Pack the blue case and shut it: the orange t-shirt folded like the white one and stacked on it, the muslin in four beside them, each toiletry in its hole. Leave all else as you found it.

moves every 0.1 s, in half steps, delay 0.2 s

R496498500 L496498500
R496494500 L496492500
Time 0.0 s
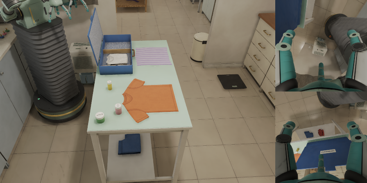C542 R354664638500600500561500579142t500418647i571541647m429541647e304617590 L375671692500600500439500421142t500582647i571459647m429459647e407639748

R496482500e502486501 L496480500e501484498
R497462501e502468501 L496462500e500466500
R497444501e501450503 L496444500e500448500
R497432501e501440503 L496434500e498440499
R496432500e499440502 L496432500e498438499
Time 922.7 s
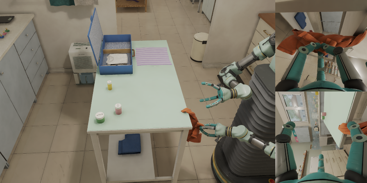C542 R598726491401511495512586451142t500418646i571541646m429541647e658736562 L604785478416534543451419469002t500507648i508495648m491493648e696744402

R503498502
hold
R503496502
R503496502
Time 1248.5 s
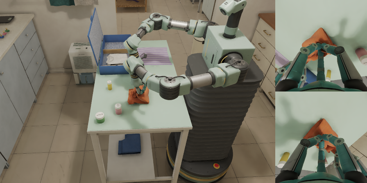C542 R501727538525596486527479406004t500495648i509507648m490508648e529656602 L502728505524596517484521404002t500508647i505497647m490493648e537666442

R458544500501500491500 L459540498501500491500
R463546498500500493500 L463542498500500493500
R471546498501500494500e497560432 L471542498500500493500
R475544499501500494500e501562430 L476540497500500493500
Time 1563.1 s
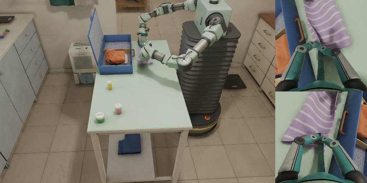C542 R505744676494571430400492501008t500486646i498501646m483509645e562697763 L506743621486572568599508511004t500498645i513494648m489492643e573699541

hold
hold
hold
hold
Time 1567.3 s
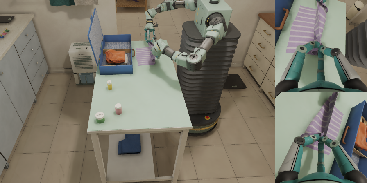C542 R522734677499572430402487489008t500486646i498501646m483509645e568692772 L533730622496568573571450550004t500498645i513495648m489492643e584688528

R490510501 L484518499500488488500
R490510501 L484516499500488488500
R488510500 L484514499500490488500
R488508500 L482514498500490488500
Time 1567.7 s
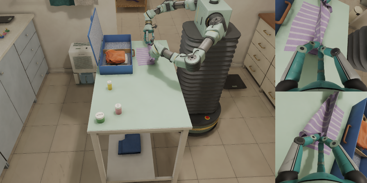C542 R519737678499572430402487489008t500486646i498501646m483509645e568694771 L529734622496567574564444554004t500498645i513495648m489492643e583690529

R488508500 L480514497500490488500
R491508499 L480512497499490490500
R491508499 L481510500501490491500
R491506499 L481510500501492491500
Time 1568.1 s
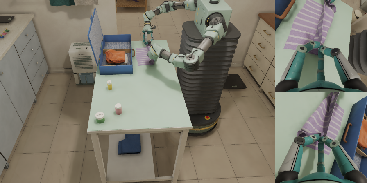C542 R517739678499572430402487488008t500486646i498501646m483509645e567695770 L526737621496567574556440557004t500498645i513496647m489492643e581691531

R493504500 L482510498501492491500
R493504500 L482510498500492493500
R493504500 L484508499500492493500
R493504500 L486508500500494493500
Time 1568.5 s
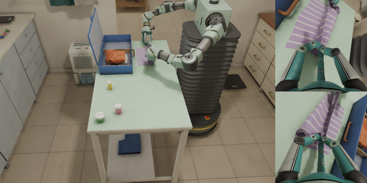C542 R515740677499572430402487488008t500486646i498501646m483509645e566695769 L523739621496567574550437559004t500498645i513496647m489492643e579692533

R494502499 L487506499501494494500
R496500500
hold
L500498500
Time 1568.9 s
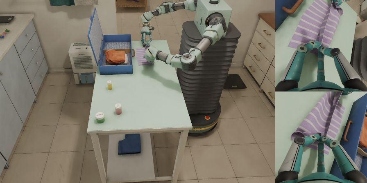C542 R514742677499572430402487488008t500486646i498501646m483509645e566696768 L520741621496567574545435561004t500498645i513496647m489492643e577693534

hold
hold
R500500500 L500500500498498499500
R497502501502500501500 L498502499
R496504500 L494504499498496496500
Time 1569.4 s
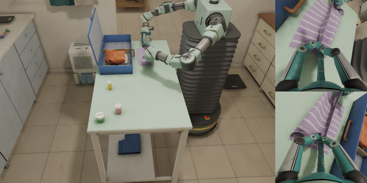C542 R513742677499572430402487489008t500486646i498501646m483509645e565696767 L519741621496567574544434561004t500498645i513496647m489492643e577693535

R494504499503500499500 L493504500498494496500
R493504500503500499500 L491506499499494494500
R491506499 L488506500499494494500
R490506501 L487508499499492494500
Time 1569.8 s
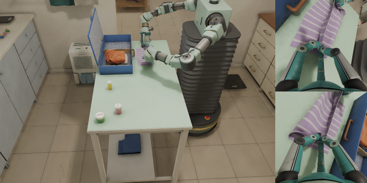C542 R512743677499572431402487488008t500486646i498501646m483509645e565696767 L518742621495568573541434563004t500498645i513496647m489492643e577693535

R488506500502500501500 L485508498499492494500
R487506501504500500500 L483508497499492494500
R486506500 L480506497497492493500
R487506499 L480506497497492493500
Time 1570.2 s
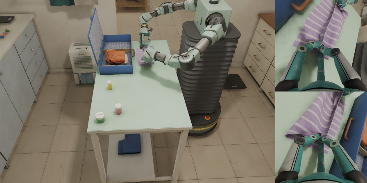C542 R510744677499573432402487488008t500486646i498501646m483509645e564697765 L515744621495568573536433565004t500498645i513496647m489492643e575693536

R487506499503500502500 L478506498497490493500
R486506500 L478506498498490496500
R486504500503500502500 L476506497498490496500
R486504500503502502500 L479504496497492498500
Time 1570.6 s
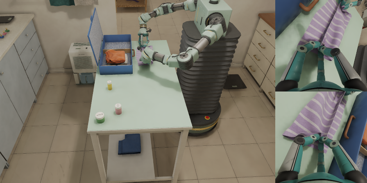C542 R508746677499574433402487488008t500486646i498501646m483509645e562697763 L511746620494570572531433568004t500498645i513496647m489492643e573693538

R488502500503502502500 L479504496497492498500
R488502500 L479504496497492498500
R490502501503500502500 L479504496
R490502501 L480502497498494499500
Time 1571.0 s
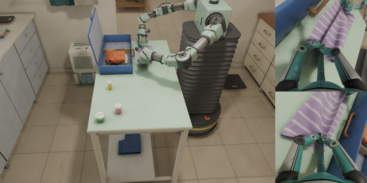C542 R505747677498575434402486488008t500486646i498501646m483509645e561697762 L507747620492571570526434570004t500498645i513497647m489493643e571693540

R492500502 L485500498498494499500
L489498498
R499498502 L497498498
hold
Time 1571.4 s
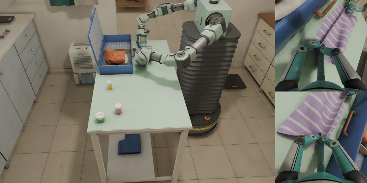C542 R503747677497576435402486488008t500486646i498501646m483509645e560697760 L504748619490571569523434571004t500498645i513497647m489493643e570693542

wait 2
Rt500503498i500497497m504499499 Lt500502499i491501495m500501500
Rt500496500i513505500m499501501 L501496498t500514501i499497498m496499502
Rt500490500i521510500m497502501 Lt500522502i504493499m494497503
Rt500490501i522511501m495502502 Lt500521502i505492500
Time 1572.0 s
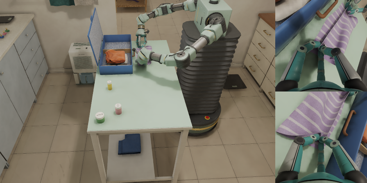C542 R503747677497576435402486488008t500486646i499502646m484510645e559697760 L503748619490572569523434572003t500499644i513497647m488493643e569693543

R503496499i514508501 Lt500513501
Rt500498500i506503501m498501501 Lt500504501m498499501
hold
Lt500499500
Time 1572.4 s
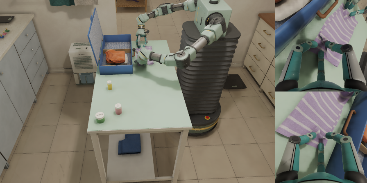C542 R503747677497576435402486488032t500476647i520512646m479512647e560697760 L503748619490572569523434572026t500522646i518490646m483490646e569693542

hold
R502496501 L501496498
hold
R501496503
hold
L500496500
R502496501
